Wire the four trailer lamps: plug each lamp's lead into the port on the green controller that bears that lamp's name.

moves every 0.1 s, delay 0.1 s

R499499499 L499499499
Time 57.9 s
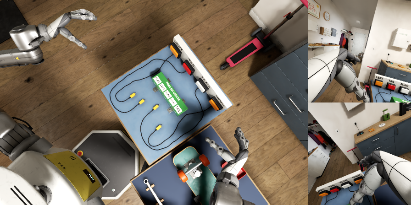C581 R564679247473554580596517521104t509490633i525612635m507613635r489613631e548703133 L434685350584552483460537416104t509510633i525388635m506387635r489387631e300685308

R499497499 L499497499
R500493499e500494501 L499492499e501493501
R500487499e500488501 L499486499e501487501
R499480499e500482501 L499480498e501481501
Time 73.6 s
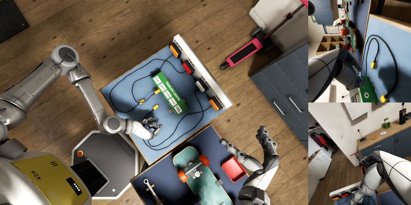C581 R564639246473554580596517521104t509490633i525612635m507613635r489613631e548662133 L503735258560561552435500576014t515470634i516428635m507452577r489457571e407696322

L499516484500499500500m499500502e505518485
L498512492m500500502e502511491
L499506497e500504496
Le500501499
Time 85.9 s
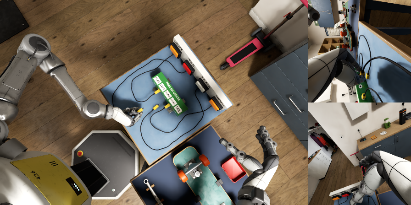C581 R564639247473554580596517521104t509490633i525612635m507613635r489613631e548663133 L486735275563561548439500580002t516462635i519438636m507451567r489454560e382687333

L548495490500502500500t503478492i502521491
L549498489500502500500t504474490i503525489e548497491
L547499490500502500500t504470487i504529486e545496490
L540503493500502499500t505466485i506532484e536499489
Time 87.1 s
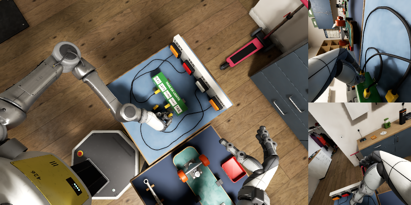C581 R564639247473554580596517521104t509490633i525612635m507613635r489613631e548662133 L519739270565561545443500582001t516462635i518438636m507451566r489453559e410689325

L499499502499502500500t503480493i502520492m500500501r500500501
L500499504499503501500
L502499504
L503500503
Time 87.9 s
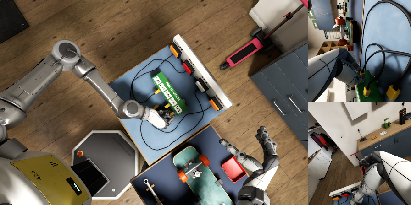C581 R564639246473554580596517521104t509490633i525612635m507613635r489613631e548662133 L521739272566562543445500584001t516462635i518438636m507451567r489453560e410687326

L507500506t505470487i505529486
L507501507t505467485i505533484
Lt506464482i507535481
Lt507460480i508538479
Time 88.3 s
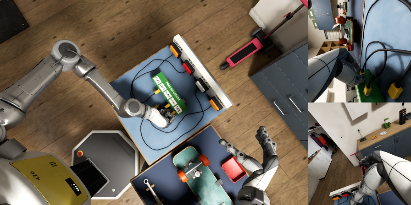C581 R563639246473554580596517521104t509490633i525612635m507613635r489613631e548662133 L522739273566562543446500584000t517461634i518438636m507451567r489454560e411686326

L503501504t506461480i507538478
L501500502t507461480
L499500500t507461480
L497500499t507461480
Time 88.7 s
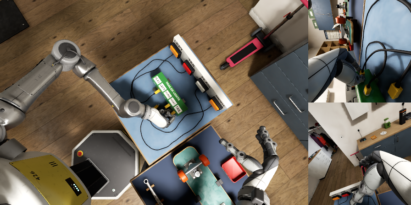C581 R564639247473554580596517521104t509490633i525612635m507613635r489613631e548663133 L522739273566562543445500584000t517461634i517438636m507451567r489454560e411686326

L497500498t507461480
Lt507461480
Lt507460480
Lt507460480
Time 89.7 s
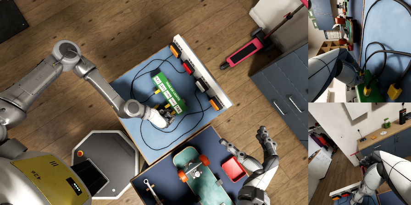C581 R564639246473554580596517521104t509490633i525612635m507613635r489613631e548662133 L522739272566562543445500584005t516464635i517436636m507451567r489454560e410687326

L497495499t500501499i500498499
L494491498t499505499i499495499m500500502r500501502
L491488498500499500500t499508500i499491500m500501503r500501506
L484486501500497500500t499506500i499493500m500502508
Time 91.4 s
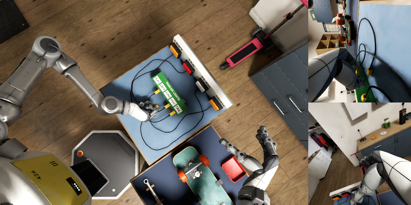C581 R564639247473554580596517521104t509490633i525612635m507613635r489613631e548663133 L499739282560561551436500576014t515471634i516428635m507453580r489457571e389689331

L501506501500499499500
L503513502
L504514500
L504511496t500499500i500501500
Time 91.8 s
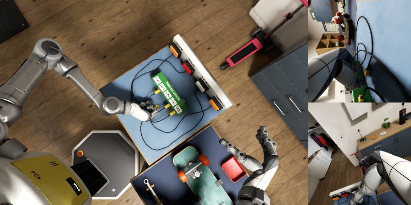C581 R564639247473554580596517521104t509490633i525612635m507613635r489613631e548663133 L500743282560561552435500576014t515471634i516428635m507453580r489457571e389693329

L503509495
L501508497t500490498i501510498m500500499r500500499
L500505499t500500501i500501500m499500501r500500501
Lt500498500i500502500r500500501
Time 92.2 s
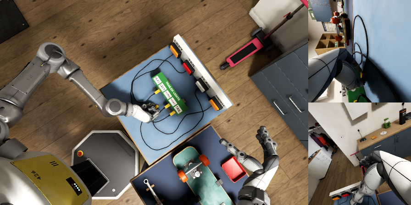C581 R564639246473554580596517521104t509490633i525612635m507613635r489613631e548663133 L502747281560561552435500576006t516465633i517434634m507453579r489457571e390696327

Lt501485496i502514496m500500498r500500498
Lt500499500i500499500m500499500r500500499
Li499496501
Lt501489497i502510497m500499500r500500499
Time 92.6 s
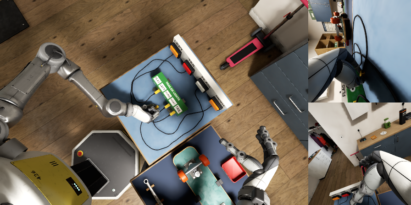C581 R564639247473554580596517521104t509490633i525612635m507613635r489613631e548663133 L502747281560561552435500576005t516464634i517434635m507453580r489457570e390696327

Lt503473489i505526489m500500496r500500497
Lt504465483i507534483r500500497
Lt504466483m500500497r500500497
Lt504467484m500500497r500500497
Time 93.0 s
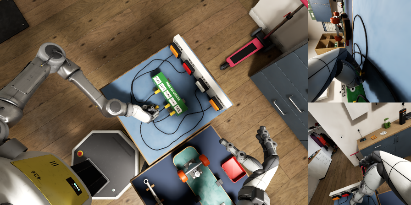C581 R564639247473554580596517521104t509490633i525612635m507613635r489613631e548663133 L502747281560561552435500576000t517461633i517437634m507452576r489457567e390696327

Lt504466484i507533483m500500497r500500497
Lt504466483m500500497r500499497
Lt504465483i507534482m500500497r500499497
Lt504465483m500500497r500499497
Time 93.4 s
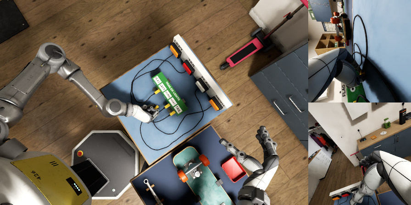C581 R564639247473554580596517521104t509490633i525612635m507613635r489613631e548663133 L502747281560561552435500576000t517461633i517437634m507452572r489456563e390696327

L498499501t504465483m500500497r500499498
L495497505t504465483m500500497r500499498
L492494508t504465483m500499497r500499499e495489507
L492488507t504465483r500499499e497486508
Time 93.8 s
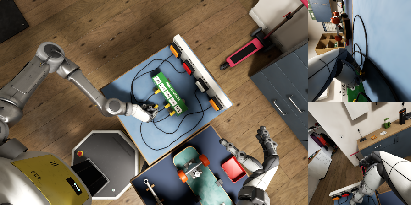C581 R564639247473554580596517521104t509490633i525612635m507613635r489613631e548663133 L500746282560561552435500576000t517460633i517437635m507452568r489454561e389694329

L495482505t504465482i507535481
L497479505500501500500t504465482
L496479508500502500500t504465482
L492480516500503500500t504465482
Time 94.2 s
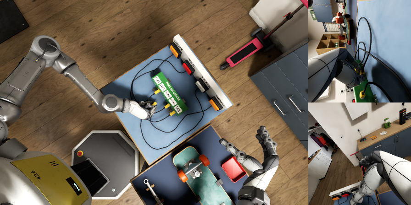C581 R564639247473554580596517521104t509490633i525612635m507613635r489613631e548663133 L499738285561561551436500577000t517460633i517437635m507451567r489454560e387687333

L489482526500503500500t504465482
L486489533500504500500t504465482
L485498536500504500500t504465482
L489506533500504500500t504465482
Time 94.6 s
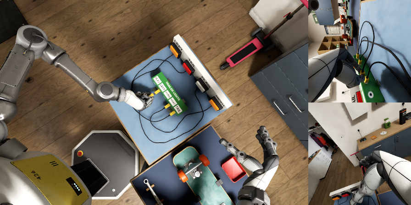C581 R564639247473554580596517521104t509490633i525612635m507613635r489613631e548663133 L494734298564561547440500580000t517460633i517437635m507451567r489454560e376678337

L495510526t504465482
L499512517500502500500t504465482
L501509509t504465482
L501505504t504465482
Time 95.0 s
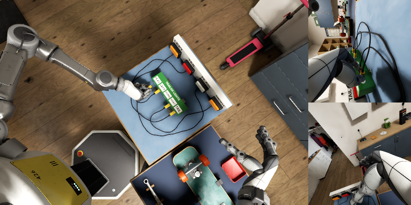C581 R564639247473554580596517521104t509490633i525612635m507613635r489613631e548663133 L493738306565561545443500582000t517460633i517437635m507451567r489454560e372679337

Lt504465482
Lt504465482
Lt504465482
Lt504465482
Lt504465482
Lt504465482
L500499499t504465482
Lt504465482
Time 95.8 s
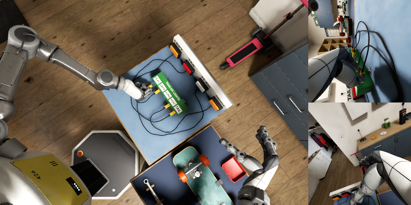C581 R564639247473554580596517521104t509490633i525612635m507613635r489613631e548663133 L494739306565561545443500582000t517460633i517437635m507451567r489454560e372679337

Lt504465482
Lt504465482
Lt504465482
L498499501500501500500t504465482
L498499502500502500500t504465482
L499498503t504465482
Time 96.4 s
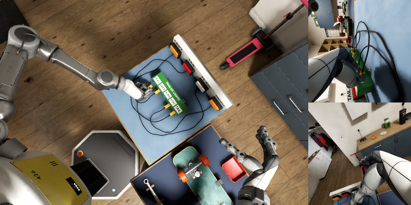C581 R564639247473554580596517521104t509490633i525612635m507613635r489613631e548663133 L494739306566561544444500583000t517460633i517437635m507451567r489454560e372679337

L500499503500501499500t504465482
L502499503500501499500t504465482
L503499503500501500500t504465482
L504499503t504465482
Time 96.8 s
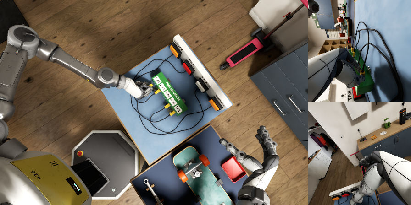C581 R564639247473554580596517521104t509490633i525612635m507613635r489613631e548663133 L495738308567561543445500584000t517460633i517437635m507451567r489454560e372679337

L504500503t504465482
L505499504t504465482
L506499505t504465482
L507500506t504465483
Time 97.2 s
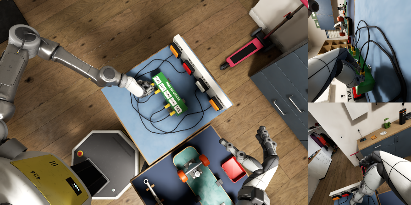C581 R564639246473554580596517521104t509490633i525612635m507613635r489613631e548663133 L497739309567561543446500584000t517460633i518437635m507451567r489454560e374678337

L508500507t504465483
L507500506t504465483
Lt504465483
L504500504t504465483
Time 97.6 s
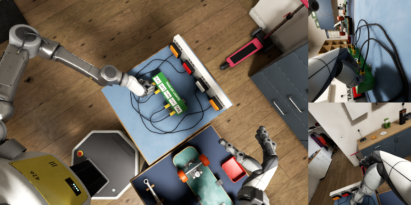C581 R563639246473554580596517521104t509490633i525612635m507613635r489613631e548663133 L497738309567561543446501584000t517460633i518437635m507451567r489454560e375678337

L502500502t504465483
L500500500t504465482
L498499499t504465482
L497499498t504465482
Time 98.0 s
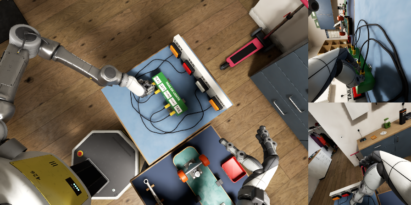C581 R564639247473554580596517521104t509490633i525612635m507613635r489613631e548663133 L497738309567561543446500584000t517460633i518437635m507451567r489454560e374678337

Lt504465482
Lt505465482
Lt505465482
Lt505465482
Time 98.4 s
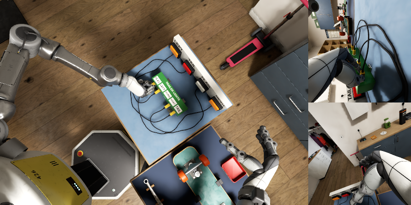C581 R564639247473554580596517521104t509490633i525612635m507613635r489613631e548663133 L497738309567561543446500584000t517461633i518437635m507451567r489454560e374678337

Lt502481493i503519493
L499499499t500499500i500501500
Lt500501500i500499500
hold
L499498500t500500499i500500499
L498496499i500499499
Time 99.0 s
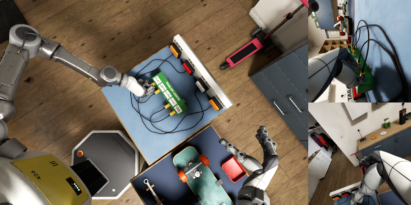C581 R564639247473554580596517521104t509490633i525612635m507613635r489613631e548663133 L497738309567561543445500584004t516463634i517435635m507451567r489454560e374678337

L496492498t500504500i500495500m500500501r500500501
L494488497t498508500i499492500m500500502r500502505
L492483496i499494501m500502507r500501506
L491478494t499507501i499493501m500500506r500501506
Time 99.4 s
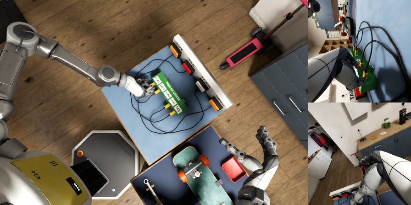C581 R564639247473554580596517521104t509490633i525612635m507613635r489613631e548663133 L495734308567561543445500584014t515470633i517428635m507452570r489455564e373674338

L487472492t499508501i500492501m500501504r500501506
L482467488t499509500i500490500m500500502e493469507
L478465486t498510500i500489500m500500502r500501503
L477464484t498511500i499489500m500501505
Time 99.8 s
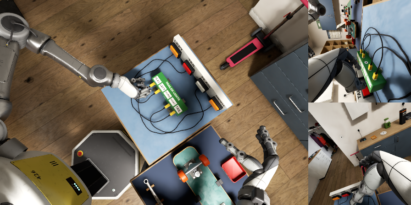C581 R564639247473554580596517521104t509490633i525612635m507613635r489613631e548663133 L488721303567561543445500584030t514480634i516416636m507452575r489456570e369662341

L477467484t498511500i500489500m500501505
L479470486t498511500i500489500
L482475488t498511500i500489500
L485480491t498511500i500489500
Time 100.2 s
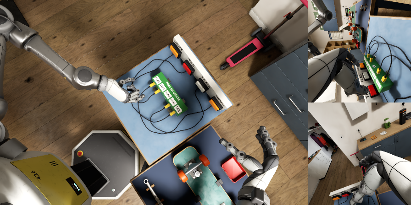C581 R564639247473554580596517521104t509490633i525612635m507613635r489613631e548663133 L480708297567561543445500584051t511494634i516402636m507453580r489457571e363652342

L490487494t498511500i500490500
L495494497t498510499i500491498
Lt499508499i501494499
Lt499505499i500496499
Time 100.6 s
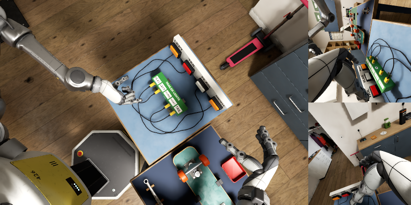C581 R564639247473554580596517521104t509490633i525612635m507613635r489613631e548663133 L477705296567561543445500584070t509508634i516389634m507453580r489457571e362649342

hold
hold
hold
hold
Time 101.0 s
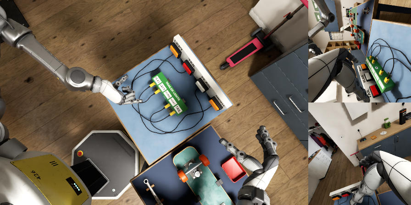C581 R564639247473554580596517521104t509490633i525612635m507613635r489613631e548663133 L477705296567561543445500584074t509510633i516387634m507453580r489457571e362649342

hold
hold
hold
hold
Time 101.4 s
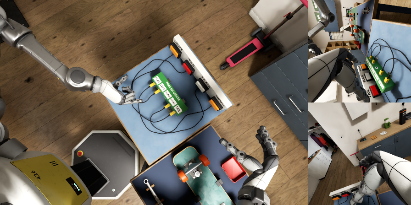C581 R564639247473554580596517521104t509490633i525612635m507613635r489613631e548663133 L477705296567561543445500584074t509510633i516387634m507453580r489457571e362649342

done
